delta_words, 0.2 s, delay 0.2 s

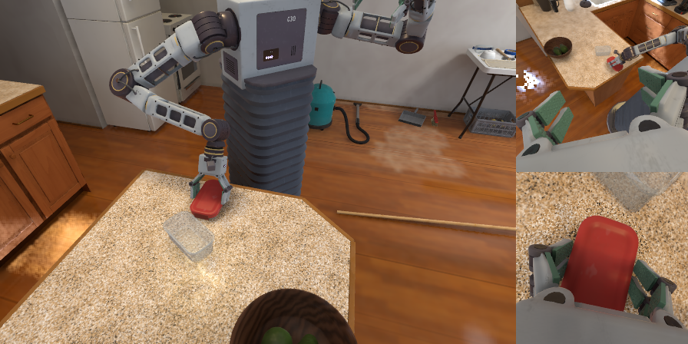R -165 690 709, -12 88 -46, -97 0 26, 97. L 323 167 918, -60 66 -44, -74 -26 62, 112. Camera 714, 0 63 78, 100 0 0

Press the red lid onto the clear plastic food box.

R up 15 tipaway 0 close 15 L right 0 tipaway 0
